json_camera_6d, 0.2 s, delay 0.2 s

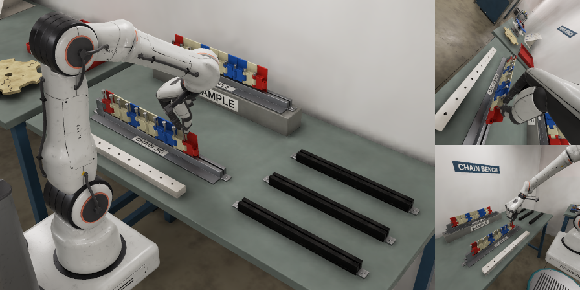R -101 -54 1684, 17 68 71, -68 -44 58, 0, tips 21 52 176, 23 80 178, 9 64 90, -14 60 80, -31 59 73. Base. Camera 1097, -2 -80 -60
{"arm": {"position": [-0.101, -0.054, 1.684], "rotation": [-0.712, 0.585, -0.389, -0.682, -0.442, 0.582], "gripper": 0.000, "thumb": [0.021, 0.052, 0.176], "index": [0.023, 0.080, 0.178], "middle": [0.009, 0.064, 0.090], "ring": [-0.014, 0.060, 0.080], "little": [-0.031, 0.059, 0.073]}, "base": [0.000, 0.000, 0.000]}

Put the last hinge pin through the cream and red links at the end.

{"arm": {"position": [-0.101, -0.052, 1.692], "rotation": [-0.711, 0.589, -0.386, -0.682, -0.443, 0.582], "gripper": 0.000, "thumb": [0.022, 0.059, 0.174], "index": [0.024, 0.072, 0.176], "middle": [0.009, 0.064, 0.089], "ring": [-0.014, 0.060, 0.080], "little": [-0.030, 0.059, 0.073]}, "base": [0.000, 0.000, 0.000]}
